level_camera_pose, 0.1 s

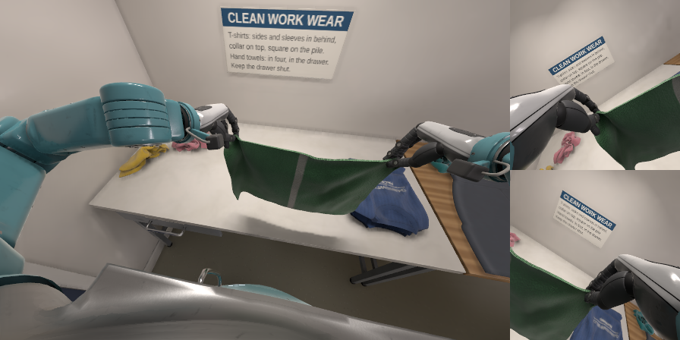R 303 273 258, -17 94 29, 18 -26 95, 0, tips 15 38 125, 21 50 125, 3 49 127. L -59 276 322, 28 94 20, -18 25 -95, 0, tips 16 -59 118, 22 -68 124, 5 -37 120. Base. Head 10 50. Camera 1525, 0 77 64, 100 0 0
R576568315483594529518474595000t500500500i500500500m500500500 L485569330528594520482525405000t500500500i500500500m500500500 B500500500 E500500

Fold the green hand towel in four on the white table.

Rt505538480i497474486m502485491 Lt504482488i499519494m500501499
